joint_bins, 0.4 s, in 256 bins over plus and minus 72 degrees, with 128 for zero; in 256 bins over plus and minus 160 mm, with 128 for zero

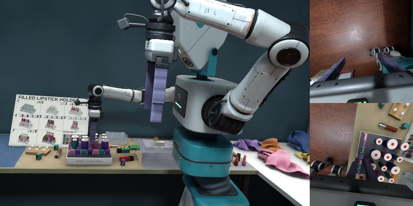R joints 59 58 -55 93 74 -98 21, 479 -374 901, 0 0 -100, 12 -99 0, 25. L joints 13 136 9 100 140 -101 14, 306 398 1241, 0 0 -100, 0 -100 0, 128. Torso joints 376. Base. Camera 410 1096 1390, -15 -97 -18, -99 14 9

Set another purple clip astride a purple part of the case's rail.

120 148 131 158 138 131 97 84 128 128 128 128 128 128 128 255 128 128 128 128
